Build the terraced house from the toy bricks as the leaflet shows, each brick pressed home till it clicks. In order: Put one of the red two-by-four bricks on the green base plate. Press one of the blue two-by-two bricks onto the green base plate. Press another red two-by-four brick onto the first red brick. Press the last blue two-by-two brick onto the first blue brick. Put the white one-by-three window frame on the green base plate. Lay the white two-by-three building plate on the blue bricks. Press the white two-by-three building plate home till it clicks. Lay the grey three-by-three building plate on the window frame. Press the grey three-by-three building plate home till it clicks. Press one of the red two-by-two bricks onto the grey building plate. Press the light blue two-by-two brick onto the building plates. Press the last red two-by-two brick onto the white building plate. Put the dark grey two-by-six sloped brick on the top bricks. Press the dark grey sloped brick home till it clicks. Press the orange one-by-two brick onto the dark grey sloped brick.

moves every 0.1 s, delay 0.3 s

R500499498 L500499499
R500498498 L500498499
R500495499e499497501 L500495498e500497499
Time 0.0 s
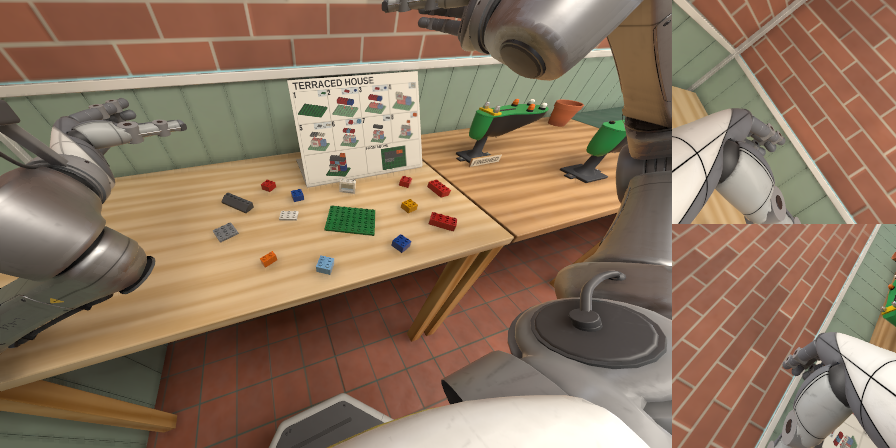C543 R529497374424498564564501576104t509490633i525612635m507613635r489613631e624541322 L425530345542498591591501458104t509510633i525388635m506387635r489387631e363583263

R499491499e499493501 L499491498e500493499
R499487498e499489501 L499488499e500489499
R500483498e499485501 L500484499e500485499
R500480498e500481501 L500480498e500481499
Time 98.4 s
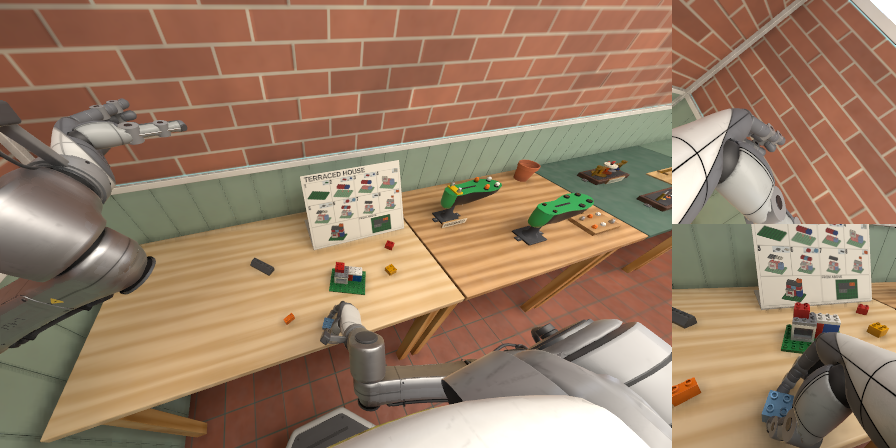C543 R495674324451586514527500596014t515527634i518567635m507547576r489544568e600634278 L425530346542498591591501458104t509510633i525388635m506387635r489387631e363583263

R501476501t505542482m500500497r500501497
R502468504500499500500t505541482m500500497r500501497e502496513
R506463513500498500500t505541483m500500497r500501497e506490523
R510461523499497500500t505541483m500500497r500501498e510484528
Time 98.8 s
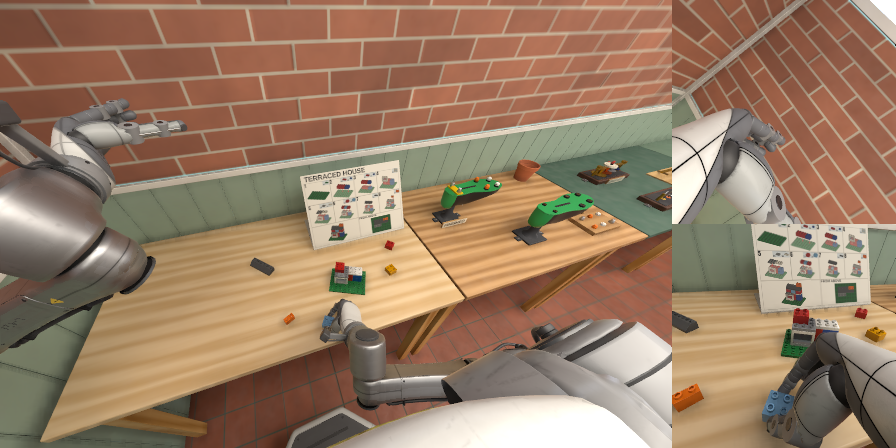C543 R495670324451586514527500596014t515527634i517568635m507548573r489544564e600634279 L425530346542498591591501458104t509510633i525388635m506387635r489387631e363583263

R515467535499496500500t505541483m500501498e516476532
R519478544500496500500t505541483r500501499e522470532
R520488548500496500500t505541483m500501499e525466529
R521495548500496500500t505541483e522467523
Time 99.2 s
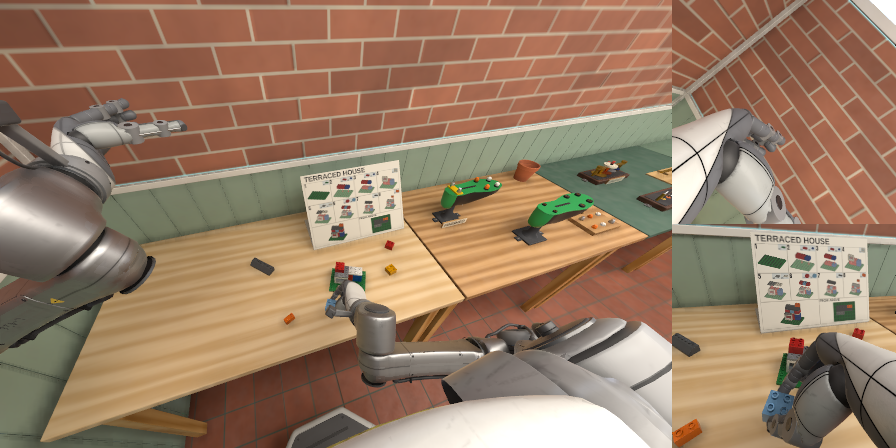C543 R498654331450586511523501597014t515527634i517568635m507548569r489545561e602630287 L425530346542498591591501458104t509510633i525388635m506387635r489387631e363583263

R520499545500497500500t505541483e518471518
R517503540500498500500t505541483e513477514 L500499498
R514506533t505541483e508484510
R512510526500499500500t504541483
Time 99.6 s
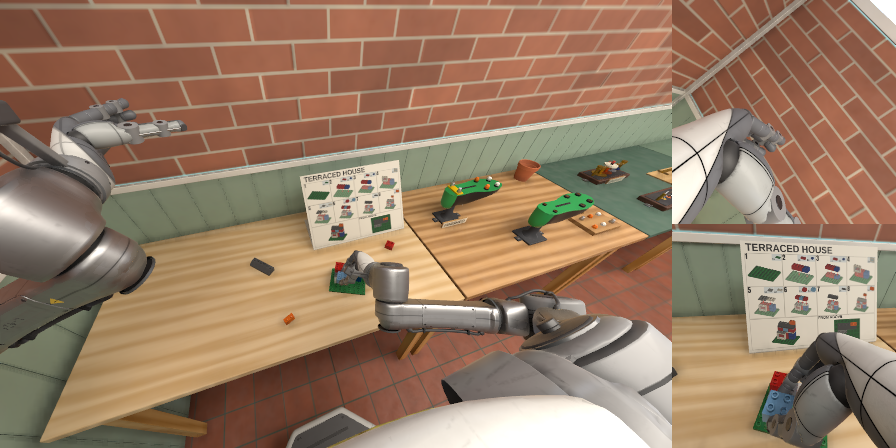C543 R507650352450586507517502599015t515527634i517568635m507549568r489546560e612616299 L425530345542498591591501458104t509510633i525388635m506387635r489387631e363583263

R507514515t504541483
R503516506t504541483
R501514501501500500500t504541483
R500509499t504541483
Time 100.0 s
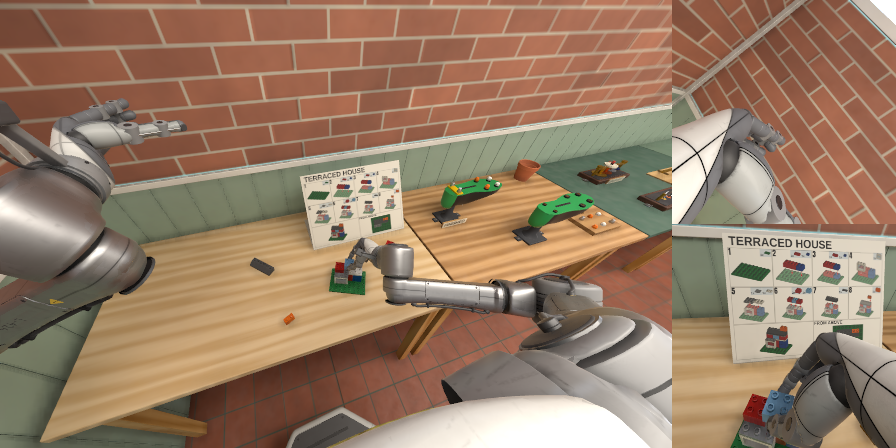C543 R513654366449586506515502599015t515527634i517568635m507549567r489546560e616608304 L425530345542498591591501458104t509510633i525388635m506387635r489387631e363583263

R500504498t504541483
Rt504541483
Rt504541483
Rt504541483
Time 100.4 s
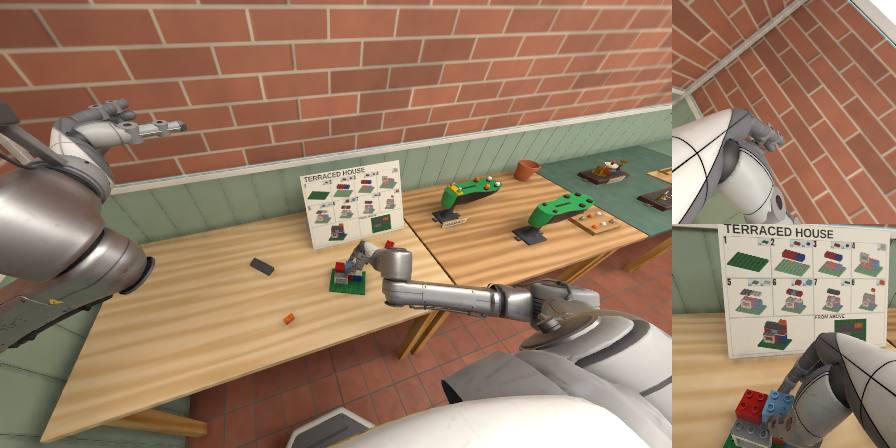C543 R513659367449586506514502599015t515527634i517568635m507549567r489546560e616610302 L425530345542498591591501458104t509510633i525388635m506387635r489387631e363583263

Rt504541483
R498500499501500500500t504541483
R497502499501499500500t504541483
R498502499501499500500t504541483
R499501499t504541483
R500502499t504541483
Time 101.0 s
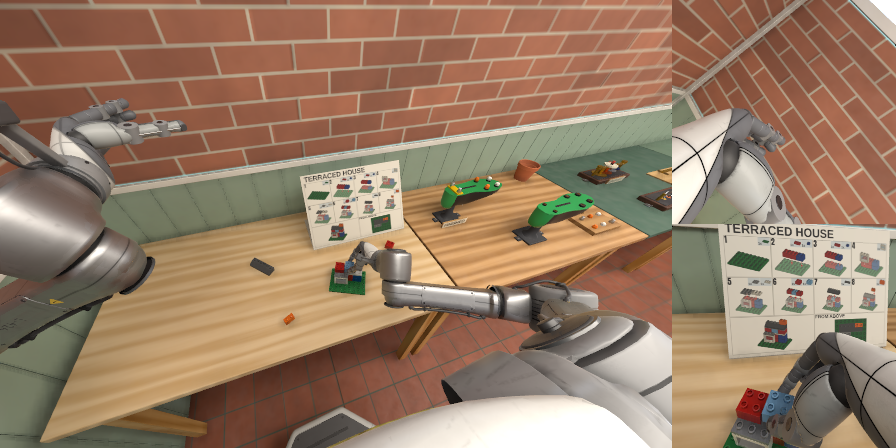C543 R513660367449586506514501599015t515527634i517568635m507549567r489546560e615611301 L425530345542498591591501458104t509510633i525388635m506387635r489387631e363583263

R500502499t504541483
R500503499t504541483
R500505499t504541483
R500508499t504541483
